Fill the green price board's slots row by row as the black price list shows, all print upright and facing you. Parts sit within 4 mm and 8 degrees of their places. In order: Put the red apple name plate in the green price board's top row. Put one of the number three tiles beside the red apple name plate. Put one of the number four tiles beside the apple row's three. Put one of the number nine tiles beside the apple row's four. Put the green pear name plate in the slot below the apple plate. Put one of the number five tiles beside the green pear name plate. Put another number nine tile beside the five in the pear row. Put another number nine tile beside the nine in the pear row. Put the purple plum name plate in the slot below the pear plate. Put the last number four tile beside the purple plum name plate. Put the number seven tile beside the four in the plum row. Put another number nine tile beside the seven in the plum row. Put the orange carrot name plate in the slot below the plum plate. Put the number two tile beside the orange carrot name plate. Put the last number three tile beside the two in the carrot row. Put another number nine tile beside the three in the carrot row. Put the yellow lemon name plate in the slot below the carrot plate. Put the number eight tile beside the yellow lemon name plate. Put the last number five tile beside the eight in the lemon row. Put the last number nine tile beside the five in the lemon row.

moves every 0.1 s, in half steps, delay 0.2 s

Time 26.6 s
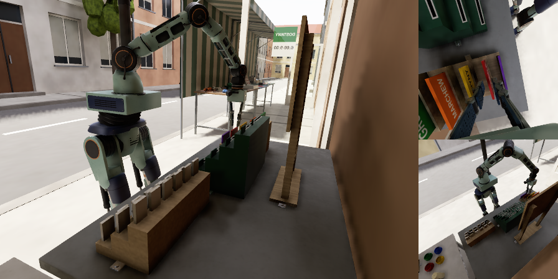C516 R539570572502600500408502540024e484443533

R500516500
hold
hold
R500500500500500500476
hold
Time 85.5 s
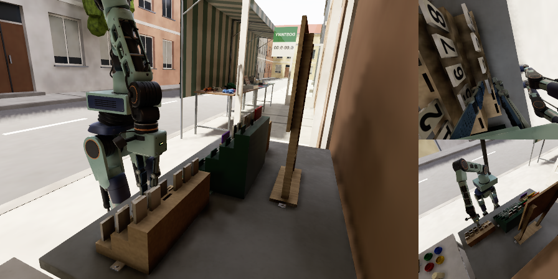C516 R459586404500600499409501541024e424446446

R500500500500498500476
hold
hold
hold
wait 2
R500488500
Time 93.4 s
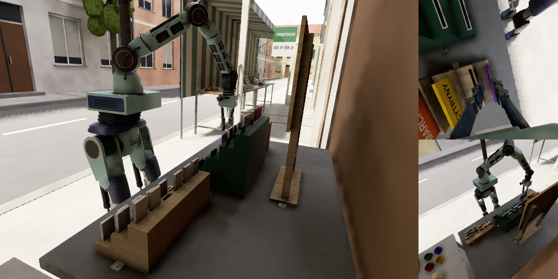C516 R528578575501600499408501540024e482442536

R502522500
R500508498
hold
hold
R500500500
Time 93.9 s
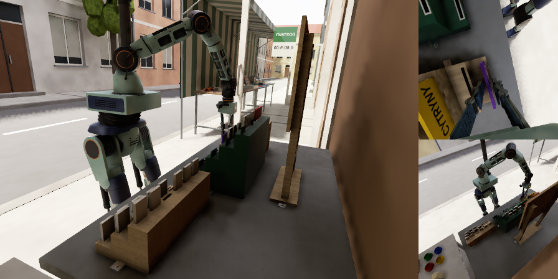C516 R528586577501600499408501540024e485448540

hold
hold
R500500500500500500476
hold
hold
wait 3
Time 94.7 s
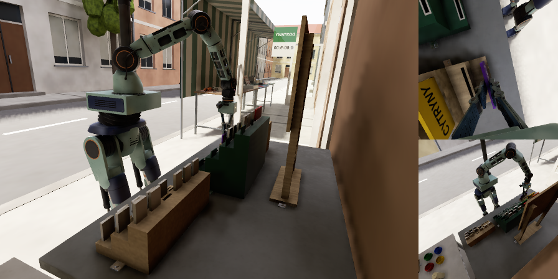C516 R528586577501600499408501540007e485448540

R500488500
R500468500
R500446494
R501428480
R502428456
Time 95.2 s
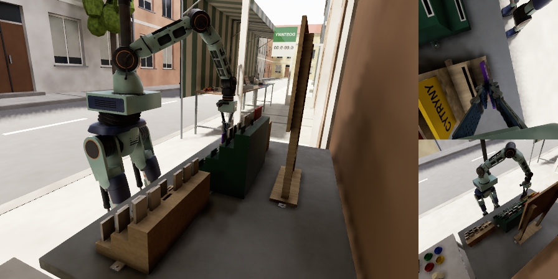C516 R528583577501600499408501540006e484446539

R503442424
R504456404
R504458396
R504458394
R504458396
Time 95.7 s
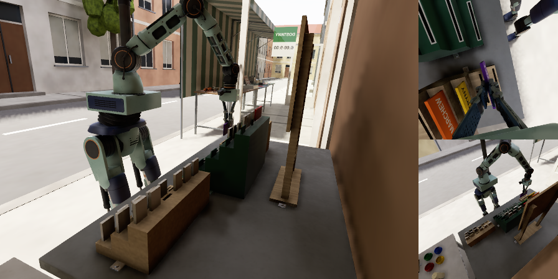C516 R529566562502600499408502540006e477434527

R506458398
R504458396
R504462396
R506470400
R506482408
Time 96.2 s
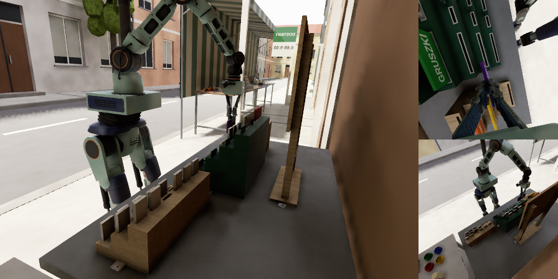C516 R530554531501600500408502540006e466425508

R503496424
R502508448
R503516472
R500514490
R500506498
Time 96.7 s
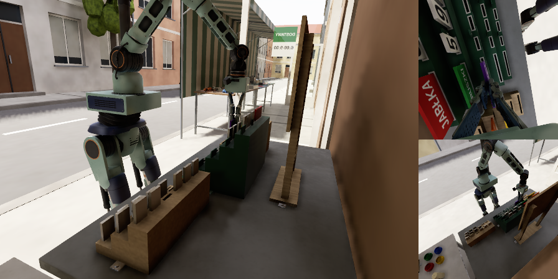C516 R532552510501600499408501540006e464426500

hold
hold
hold
hold
R500508502502500500500
R500514502502498500500
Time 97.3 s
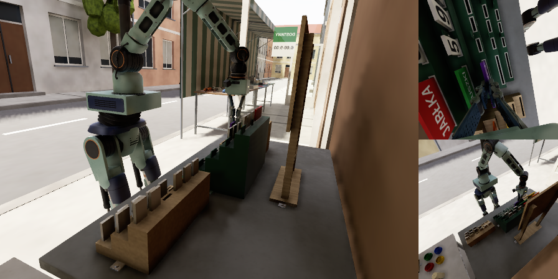C516 R532553510501600499408502540006e465426500

R500520500
R500522500
R500520500
R500516500
R500512500
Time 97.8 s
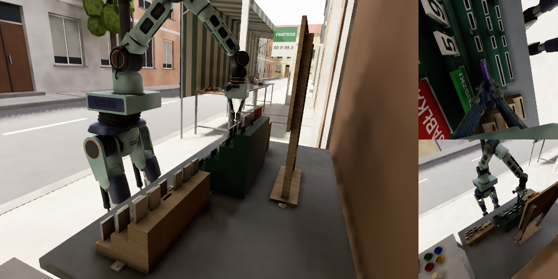C516 R532558510501600500408501539006e467428499

R500510500
hold
hold
R500502500502500500518
hold
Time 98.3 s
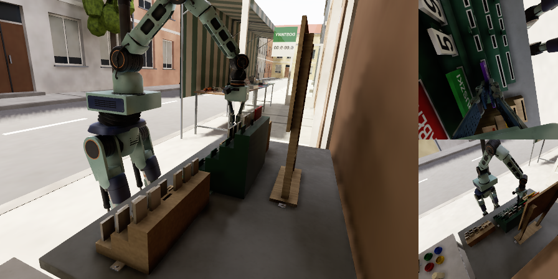C516 R532560510501600500408501539006e468429499

hold
hold
R500496500
R500478500
R498456496
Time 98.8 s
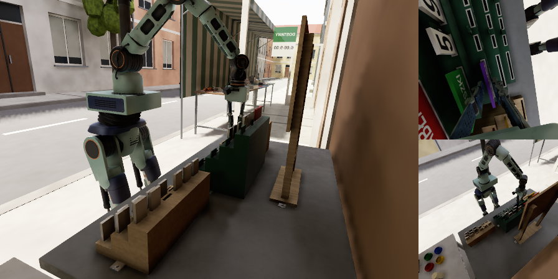C516 R532560510501600501408501539024e468430498

R491430482
R482418461
R471432435
R461458414
R458482402
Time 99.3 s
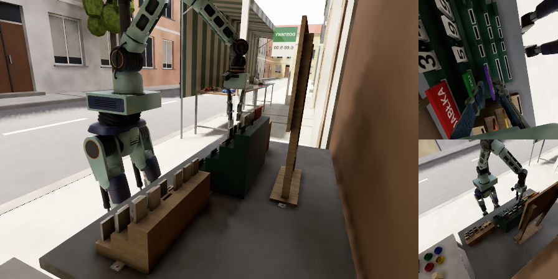C516 R529544504502600500408501539024e460422498

R456494398
R454500398
R454500396
R454500396
R454502396
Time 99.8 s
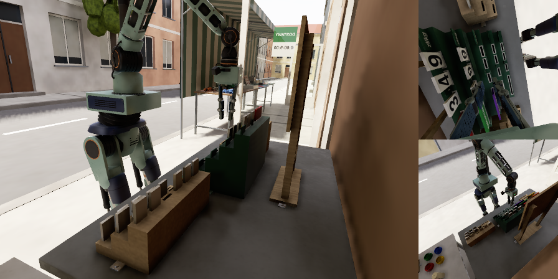C516 R517541477501600501408501539024e448418490

R454502396
R456502398498502500500
R456506396e474514457
R454512398
R454514396
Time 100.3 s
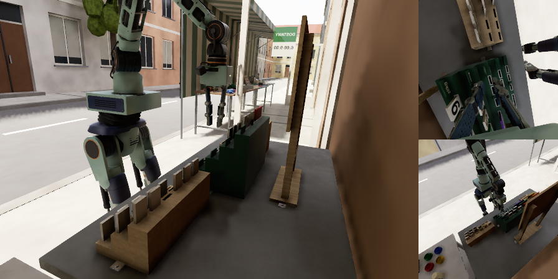C516 R505541448501600500408501540024e440420480

R456514398
R456516398
R456516398
R454516398
R454516398
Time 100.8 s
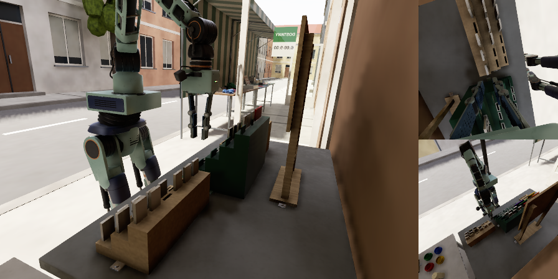C516 R493545420501600500408501540024e434426467

R456516396
R456516398
R454516398
R456514398
R456514398
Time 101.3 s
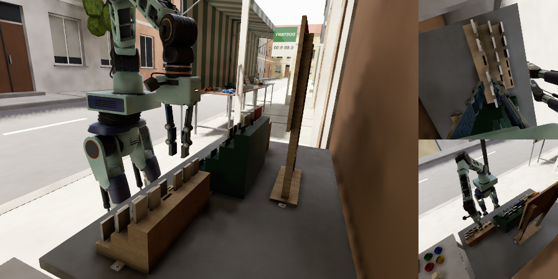C516 R480549392501600501408500540024e430439453

R456518400
R460528402
R464538412
R476548441
R487552467
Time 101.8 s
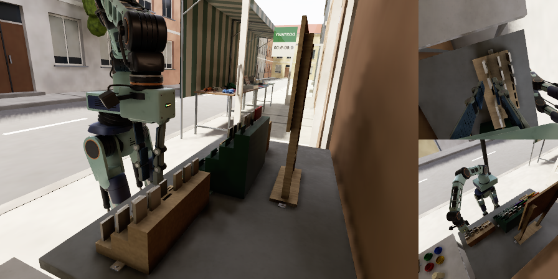C516 R469555365501600501408500540024e429460441

R497540486
R500526494
R502512498
hold
hold
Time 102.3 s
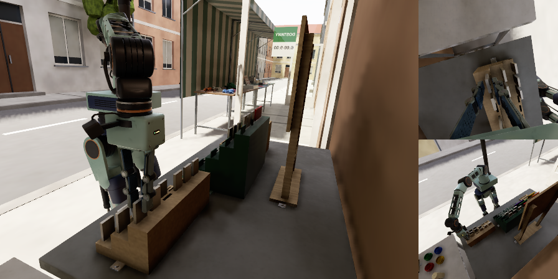C516 R466566358501600500408501540024e431476437

hold
hold
R500500500498500500476
hold
hold
hold
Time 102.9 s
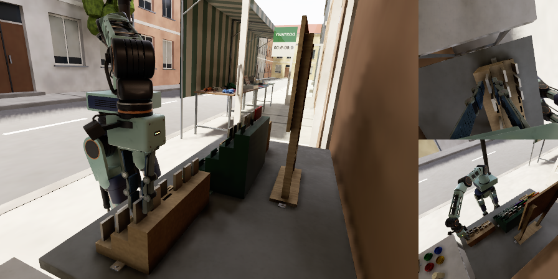C516 R466566358501600499408501540024e430475437

hold
hold
R502488498
R502468498
R502440500
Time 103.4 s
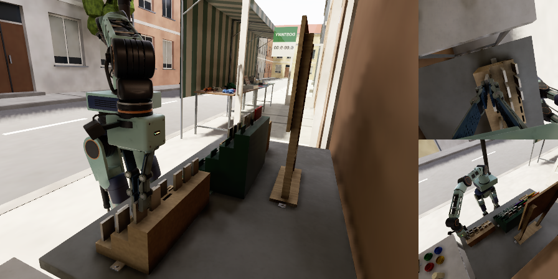C516 R466566358501600499408501540006e430475437

R502416502
R505412516
R516430541
R529458567
R538476590
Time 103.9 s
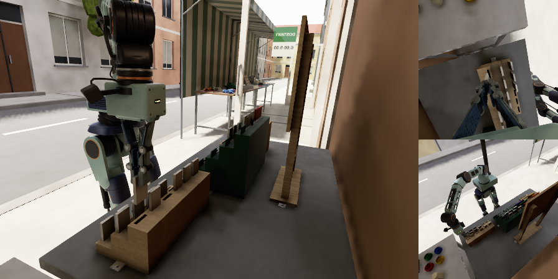C516 R467549359501600498408502540006e430465439

R542490602
R544496606504500500500e498434542
R546500606e502446538
R546502602
R548502604
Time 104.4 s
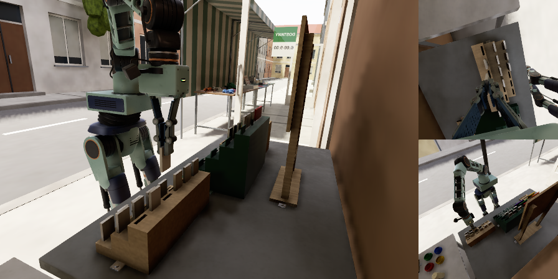C516 R477543383501600498408501540006e428441451

R546500606
R544498604
R546500604
R546500604
R546500602
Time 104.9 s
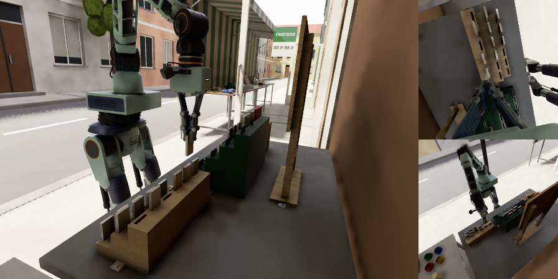C516 R490543414501600499408501540006e433427465

R546500602
R546502604
R546502604
R544502602
R544502602
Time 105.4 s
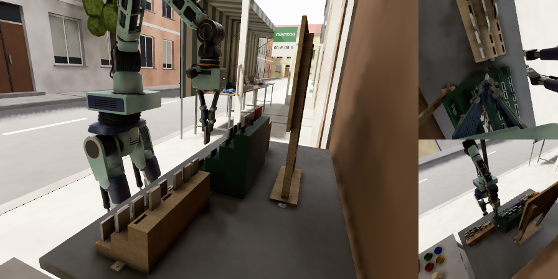C516 R503543443501600499408501540006e440421477

R546502602
R546506602
R544510600
R538520590
R531532569502500498500
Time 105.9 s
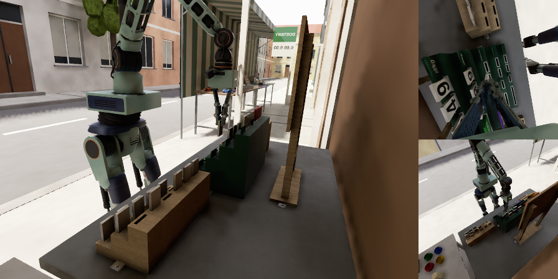C516 R514544468501600499408501540006e446419485

R520536543
R509532520
R502522506
hold
hold
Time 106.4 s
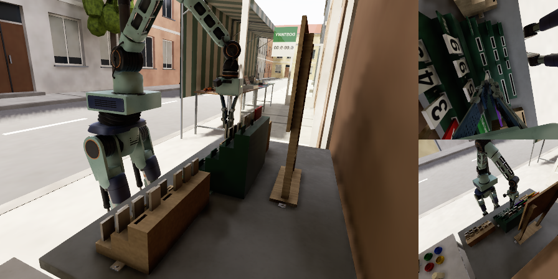C516 R521552485502600500408501540006e455423489

hold
R500500500
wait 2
R500508500498502500500
R500516502496502500500
R500522502
R500524500
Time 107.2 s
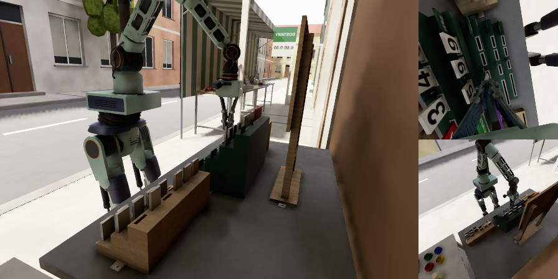C516 R521554485502600500409502541006e456424489

R500522500
R500518500
R500514500
R500510500
R500506500
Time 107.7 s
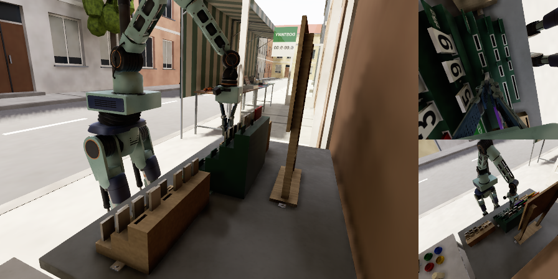C516 R521560485502600499409502541006e459426488

hold
hold
R500500500500500500518
hold
hold
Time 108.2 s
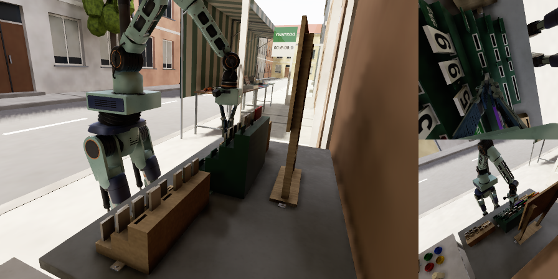C516 R521561485502600499409502541006e460426488

hold
hold
hold
R500490500
R500470498
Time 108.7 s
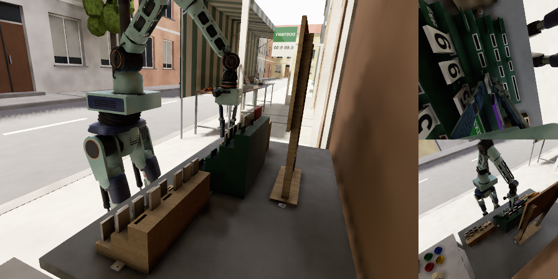C516 R521561485502600499409502541024e460426488

R493454486
R480450463
R465460436
R451480416
R446496406
